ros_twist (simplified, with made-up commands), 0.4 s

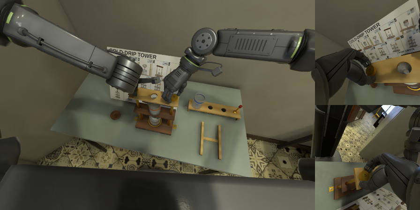R 403 -44 284, 0 1 -100, -61 80 0, 33, tips 12 17 104, 20 62 105, 5 62 105, -8 34 55, -18 33 50. L 430 110 284, 0 0 -100, -95 -32 0, 33, tips 13 -17 104, 20 -62 105, 6 -62 105, -8 -34 56, -18 -33 50. Base. Head 3 59. Camera 122 4 681, 52 3 -85, 5 -100 0

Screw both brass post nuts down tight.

right_twist: {linear: {x: -0.003, y: 0.002, z: -0.003}, angular: {x: -0.03, y: 0.01, z: -0.04}}
right_gripper: {position: 0.007}
right_thumb: {thumb_x: 0.002, thumb_y: 0.028, thumb_z: -0.001}
right_index: {index_x: 0.000, index_y: -0.028, index_z: 0.000}
right_middle: {middle_x: 0.000, middle_y: -0.028, middle_z: 0.000}
right_ring: {ring_x: 0.000, ring_y: 0.000, ring_z: 0.000}
right_little: {little_x: 0.000, little_y: 0.000, little_z: 0.000}
left_twist: {linear: {x: 0.001, y: 0.001, z: -0.002}, angular: {x: 0.00, y: 0.00, z: -0.04}}
left_gripper: {position: 0.007}
left_thumb: {thumb_x: 0.002, thumb_y: -0.020, thumb_z: -0.003}
left_index: {index_x: -0.002, index_y: 0.010, index_z: 0.000}
left_middle: {middle_x: 0.000, middle_y: 0.010, middle_z: -0.002}
left_ring: {ring_x: 0.000, ring_y: 0.000, ring_z: 0.000}
left_little: {little_x: 0.000, little_y: 0.000, little_z: 0.000}
cmd_vel: {linear: {x: 0.000, y: 0.000}, angular: {z: 0.000}}
head: {pan: 0.00, tilt: 0.00}
